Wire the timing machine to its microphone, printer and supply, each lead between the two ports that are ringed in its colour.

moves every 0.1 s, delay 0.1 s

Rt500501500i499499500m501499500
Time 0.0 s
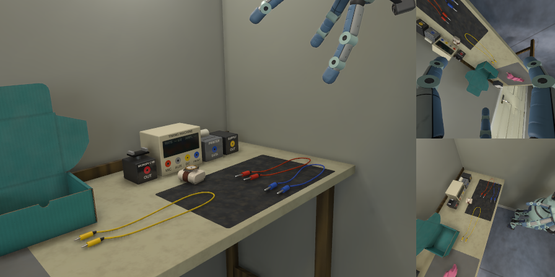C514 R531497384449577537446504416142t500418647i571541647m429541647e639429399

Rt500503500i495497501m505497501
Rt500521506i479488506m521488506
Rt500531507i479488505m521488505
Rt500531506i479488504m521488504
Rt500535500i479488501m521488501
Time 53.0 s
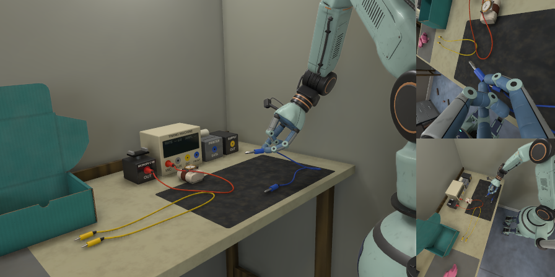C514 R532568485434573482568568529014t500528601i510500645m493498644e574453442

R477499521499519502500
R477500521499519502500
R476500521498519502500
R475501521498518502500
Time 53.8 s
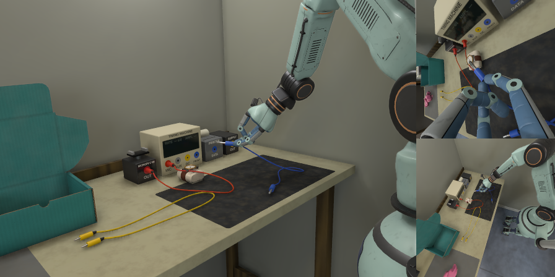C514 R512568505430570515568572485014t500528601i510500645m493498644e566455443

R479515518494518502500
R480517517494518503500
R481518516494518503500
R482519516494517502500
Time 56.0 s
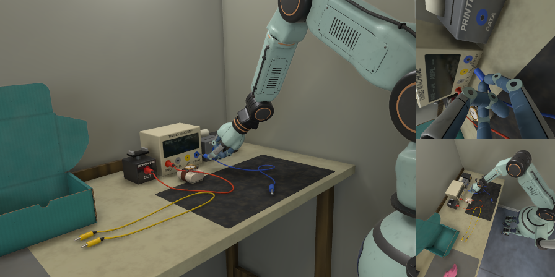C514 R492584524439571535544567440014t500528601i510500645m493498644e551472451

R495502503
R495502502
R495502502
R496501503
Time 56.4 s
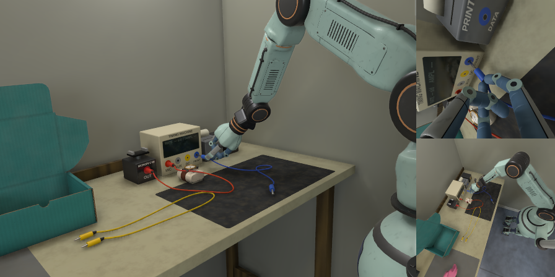C514 R490586526440572535544567440014t500528601i510500645m493498644e550474452

R496500503
R497500503
R498500502
hold
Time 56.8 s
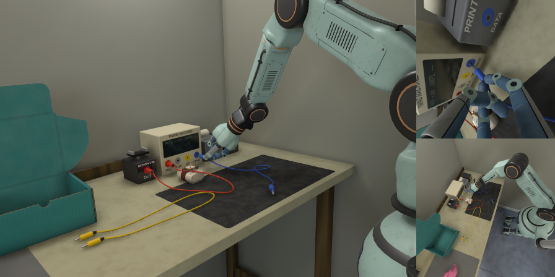C514 R489586527440571535544567440014t500528601i510500645m493498644e550475452

hold
R499500502m511497494
R497500504m512495493
R495499505
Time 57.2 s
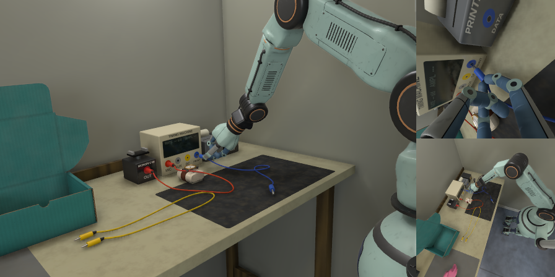C514 R488586527440571535544567440014t500528601i510500645m493498644e550475452

R493499507t500501501
R492498509
R492498509
R491496510
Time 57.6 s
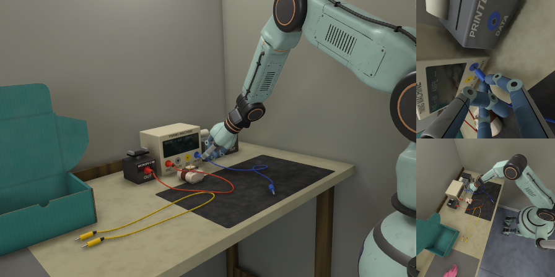C514 R487585529440572535544566440014t500528602i510502645m493500645e549477453

R490497511
R489498512
R489497511
R491497510
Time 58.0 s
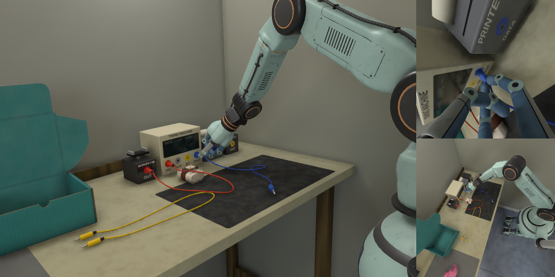C514 R484584532440572534545566439016t500529602i510506646m493504646e548479454

R490498510
hold
hold
hold
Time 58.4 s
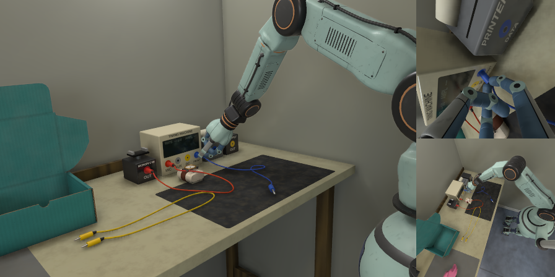C514 R484583533440572534545566439020t500529602i510510646m493508647e548479454

R495502505
R498504502
R500505499
R501505497
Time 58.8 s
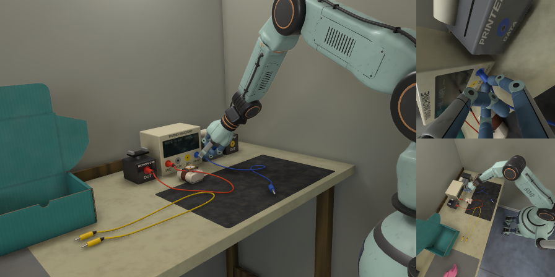C514 R484584532440572534544566439016t500529602i510506646m493504646e548479454

R501503498
Rt500499499i489498495m512494492
R499501501t500499500i489500496m512496493
hold
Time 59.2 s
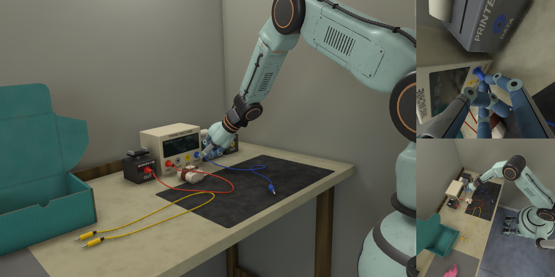C514 R485585531440572535544567440014t500528601i510501645m493499645e548478454

Rt500500501i506504499m495503500
Ri509505499m491505500
hold
Ri509505498m492505499
Rt500500499i505505502m492507502
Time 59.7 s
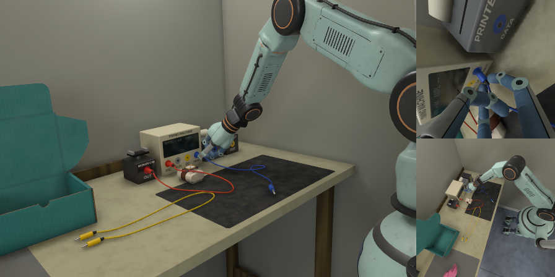C514 R485586531440572535544567440023t500528602i516505644m487502644e548479454

Rt500500498i501504502m495507502
Ri499503503m498505502
Rm500503501
Rt500500501i498501501m501501501
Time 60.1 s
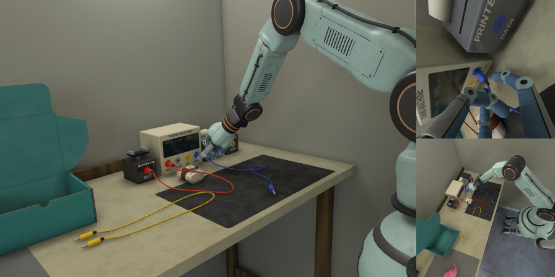C514 R485586531440571535544567440032t500528601i520510646m481509646e548478454

hold
hold
R501496500t500500501
R502492499
R505487498500501500500
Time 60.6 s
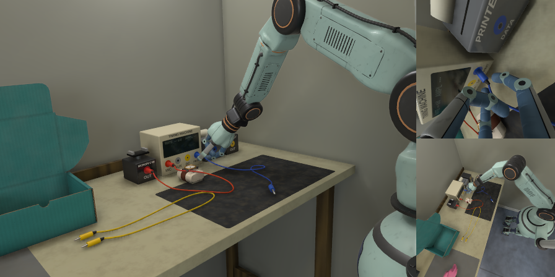C514 R485584531440571535544567440031t500528602i518511647m482510647e548478453

R506484497499502500500
R507482495498505500500
R507484494496509500500
R507488493495513501500
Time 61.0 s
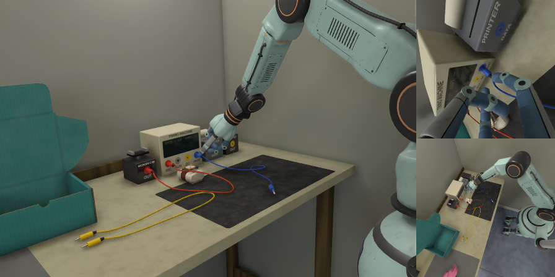C514 R488578530442572537540565436031t500528602i518511647m482510647e550472450

R507492493495515501500
R506494492494517501500
R506495492494518501500
R506495492494518501500
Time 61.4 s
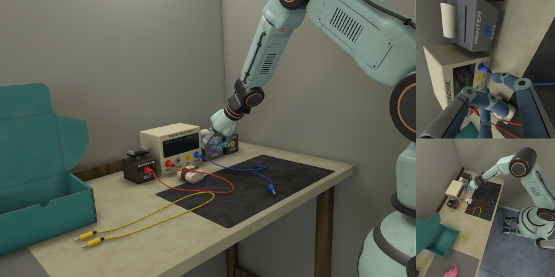C514 R491574527450574544522560423031t500528602i518511647m482510647e550466445

R507495492494518501500
R507495492495518501500
R507496492495517501500
R506497494496514501500
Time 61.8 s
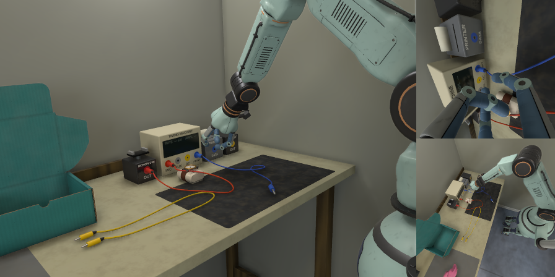C514 R494572524461577550499554416031t500528602i518511647m482510647e549461440

R506498495497512500500
R506498497498510500500
R506498496498510500500
R504498494497513501500
